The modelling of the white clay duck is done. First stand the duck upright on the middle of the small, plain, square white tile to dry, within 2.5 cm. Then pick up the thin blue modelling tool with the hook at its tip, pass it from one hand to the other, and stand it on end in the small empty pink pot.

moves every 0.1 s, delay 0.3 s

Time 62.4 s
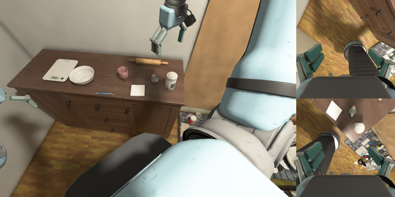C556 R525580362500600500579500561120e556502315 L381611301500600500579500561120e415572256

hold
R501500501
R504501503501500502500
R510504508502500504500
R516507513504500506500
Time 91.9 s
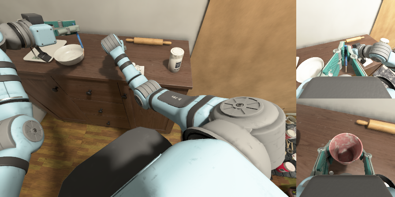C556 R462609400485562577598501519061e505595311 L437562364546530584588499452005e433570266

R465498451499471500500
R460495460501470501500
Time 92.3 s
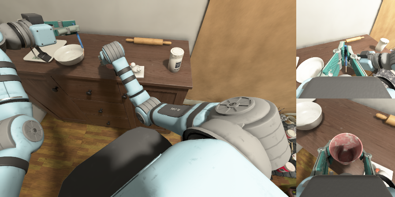C556 R454608378463564567588500548061e505605300 L437562364546529584588499452005e433570266

R481495489501487502500 L500500500
R491497495501493501500
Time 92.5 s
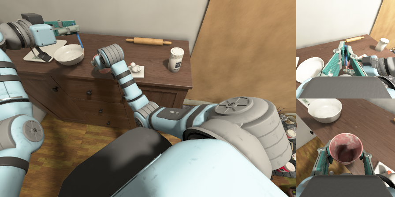C556 R446607369450564559576500565061e504606297 L437562364546529584588499452005e433570266

hold
hold
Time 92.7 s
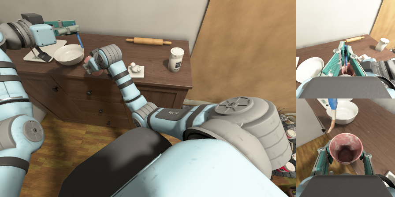C556 R438606364441562551565500576061e503606297 L437562364546529584588499452005e433570266

L500505501
L500513502498500501500
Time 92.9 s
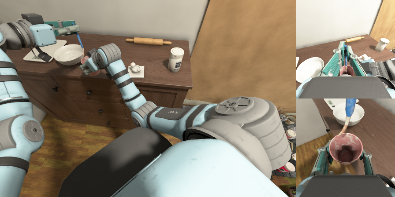C556 R436605363437561548561500579061e502605297 L437562364546529584588499452005e433570266

L500524504496500501500
L501532506494500501500
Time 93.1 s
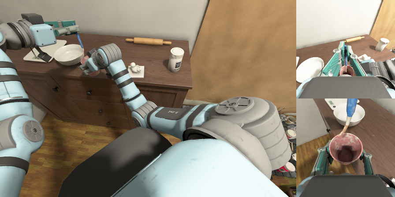C556 R436605363437561548560500580061e502605297 L437562364546529584588499452005e433570266

L501537506494500501500
L501536505494499501500
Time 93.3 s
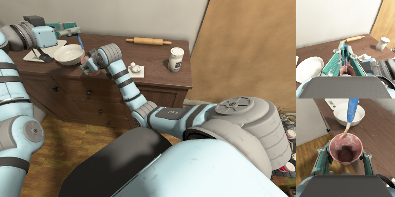C556 R436605363437561548560500580061e502605297 L437565365546531583588499452005e433571266

L500529503495499501500
L500521501
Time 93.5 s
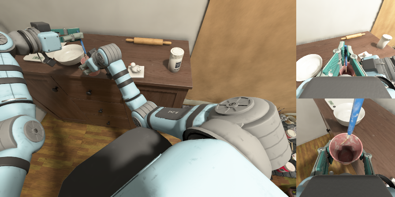C556 R436605363437561548560500580061e502605297 L437571366546534582588498452005e433570266

L499513500
L500507500
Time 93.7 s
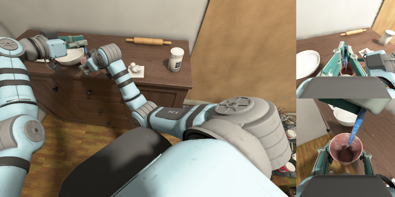C556 R436605363437561548560500580061e502605297 L437579367546537581588496452005e433570266

L500503500499500500500
hold
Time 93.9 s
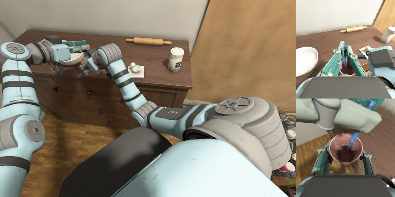C556 R436605363437561548560500580061e502605297 L437584367545539580588495452005e434570266

hold
hold
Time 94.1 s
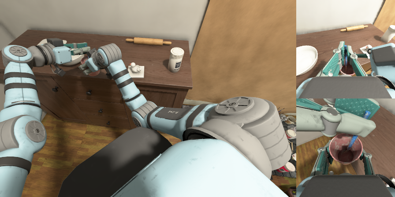C556 R436605363437561548560500580061e502605297 L437586367545540580588496452005e434571266

L500499499500500500522
hold
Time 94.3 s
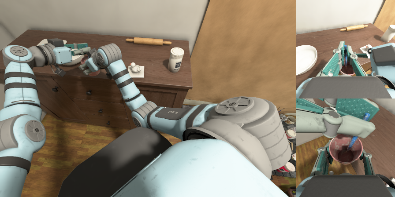C556 R436605363437561548560500580061e502605297 L437586368545540580588495452005e434570266

hold
L500500500
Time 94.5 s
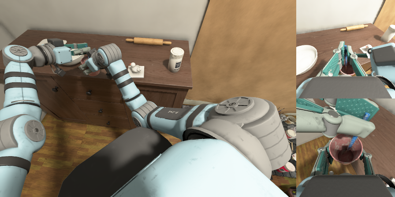C556 R436605363437561548560500580061e502605297 L437586367545540580588495452005e434570266

hold
hold
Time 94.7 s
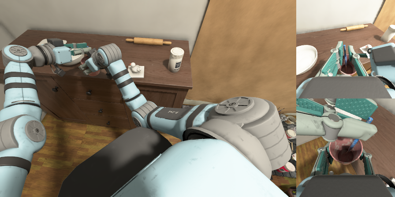C556 R436605363437561548560500580061e502605297 L437586367545540580588495452023e434571266

L499498498
L497496495
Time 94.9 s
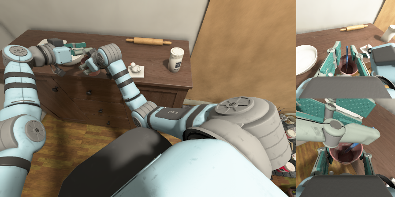C556 R436605363437561548560500580061e502605297 L437586367545540580588495452028e434570266

L494491490
L490486483
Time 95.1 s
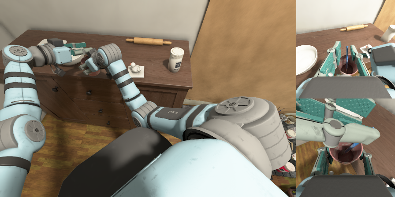C556 R436605363437561548560500580061e502605297 L437586367545540580588495452028e434570266

R501501504499502500500 L488481477
R504503511499506500500 L486478473
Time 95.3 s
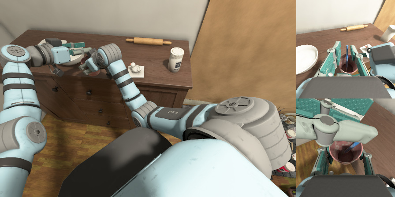C556 R436605363437561548560500580061e502605297 L436585366545540580588495453028e433572266

R509505523498513499500 L488479476
R516508537497520498500 L492485483
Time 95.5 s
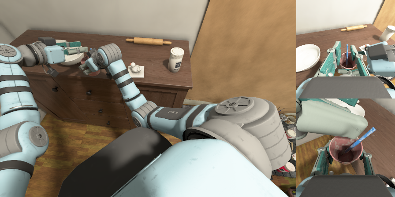C556 R436605363437561548561500580061e502605297 L433581362545540580588495453028e433575265

R524509548497526498500 L496492491
R531508554499529498500 L498496497
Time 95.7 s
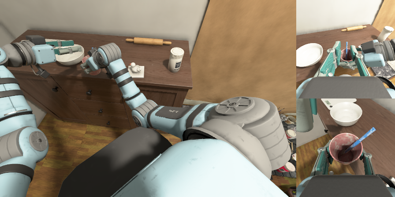C556 R437606367440562551565501576061e503605298 L430576356544540580588496453028e431579263

R535504555501530499500 L500499499
R537501551504529499500
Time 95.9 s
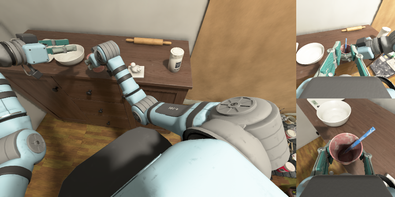C556 R441608376449565557576502565061e503602301 L429574353544540580588496453028e430580262

R536502543505526500500
R531506534505521500500
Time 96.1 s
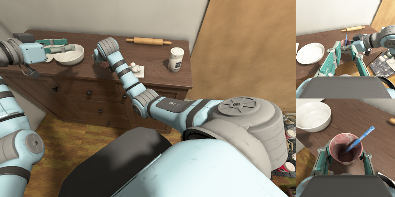C556 R447610387463566566588502548061e503599306 L428573353545540580588495453028e429580261

R521510522504514500500
R511513511
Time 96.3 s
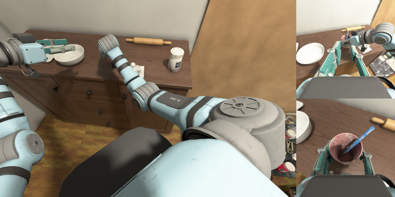C556 R455610398478564573596501529061e503594310 L429573352545540580588495453028e429580261

R505513503501502500500
R502509500 L500499500
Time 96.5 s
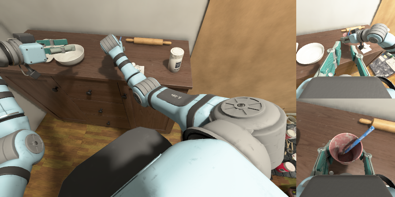C556 R461612404488562577599500515061e504592313 L429573352545540580588495453028e429580261

hold
R500501500
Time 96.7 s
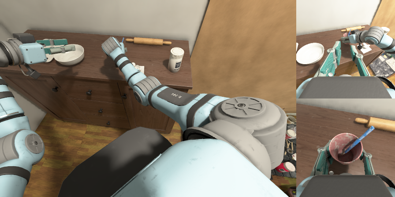C556 R462615406490561578599500513061e504591314 L429573352545540580588495452028e429580261

hold
hold
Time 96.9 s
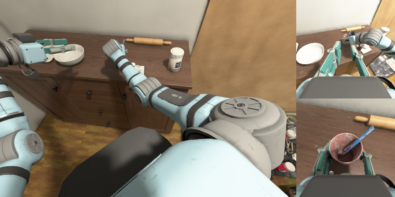C556 R463617406490561579599500512061e504592313 L429573353545540580588495452028e429579261

hold
R500500500500500500527
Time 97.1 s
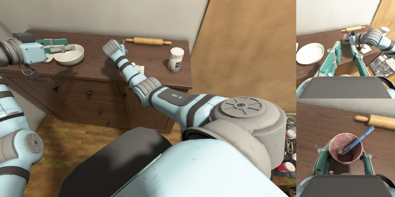C556 R463617406490561579599500512061e504592313 L429573353545540580588495452028e429579261

hold
hold
R500499499
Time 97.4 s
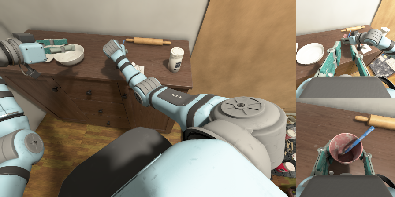C556 R463617406490561579599500512061e504592313 L429573353545540580588495452028e429579261

hold
hold
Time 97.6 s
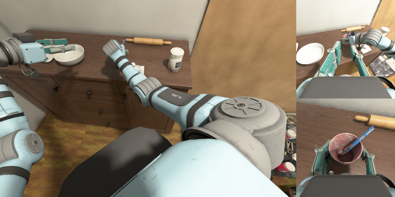C556 R463617406490561579599500512079e504592314 L429573353545540580588495452028e429579261

R500498498
R500495495
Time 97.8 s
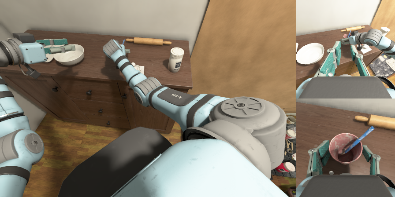C556 R463617406490561579599500512088e504592313 L429573353545540580588495452028e429579261

R501490489
R502484482
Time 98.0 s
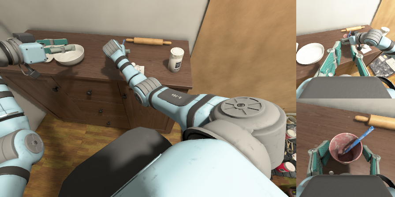C556 R463617406490561579599500512088e504592313 L429573353545540580588495452028e429579261

R503476476
R503468472
